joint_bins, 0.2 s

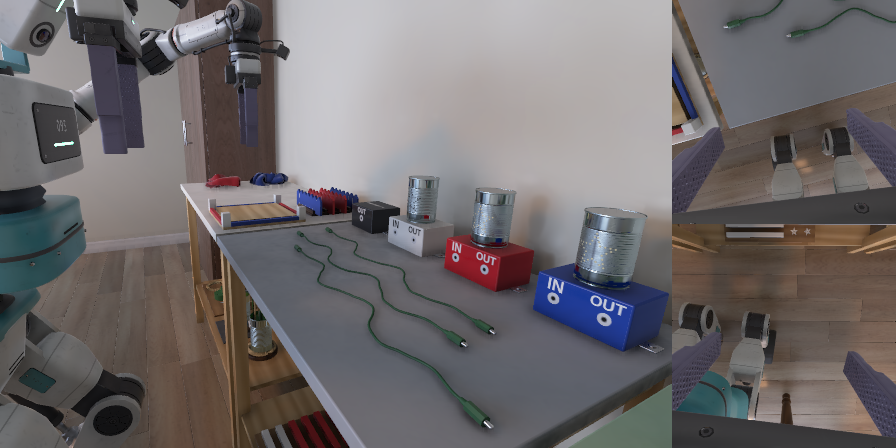R joints -7 133 46 117 -36 94 -129, 291 -233 273, 0 0 -100, 0 -100 0, 128. L joints 131 13 -111 67 -50 98 -131, 489 76 266, 0 0 -100, 0 -100 0, 128. Torso joints 251. Base. Camera 393 -814 295, 32 91 -25, 94 -33 2

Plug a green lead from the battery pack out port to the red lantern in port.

126 129 128 127 127 127 127 255 127 127 128 125 128 128 127 255 128 137 128 127
